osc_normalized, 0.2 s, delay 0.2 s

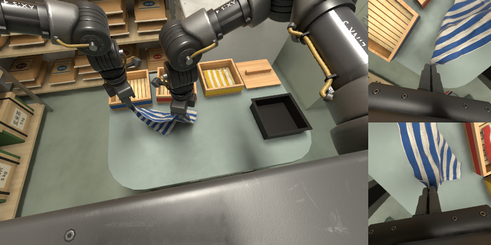R 442 -64 161, 1 0 -100, 93 -36 1, 3. L 516 123 179, 0 0 -100, -91 -42 0, 2. Camera 115 -13 686, 48 -9 -87, -18 -98 0

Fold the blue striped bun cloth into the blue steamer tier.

[0.067, -0.037, 0.104, 0.002, 0.000, -0.096, 1.00, 0.000, -0.013, 0.087, 0.002, -0.001, 0.075, 1.00]
